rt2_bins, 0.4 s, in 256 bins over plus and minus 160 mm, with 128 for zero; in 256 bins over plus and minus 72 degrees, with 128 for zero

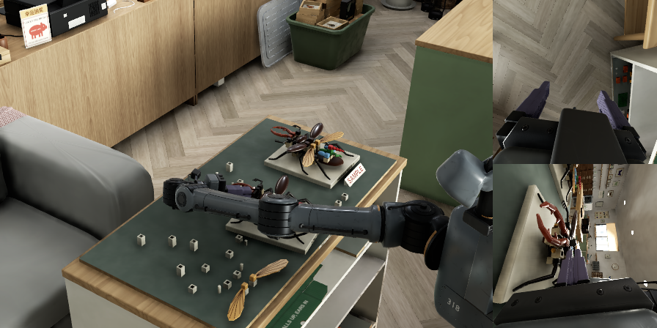R 204 -747 956, -94 29 -17, -19 -6 98, 3. L 462 -37 707, 0 0 -100, 0 -100 0, 94. Base. Camera 1135 634 2110, -47 -70 -54, -84 55 2

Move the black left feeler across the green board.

0 126 128 131 125 128 126 255 128 128 128 128 128 128 0 128 128 128
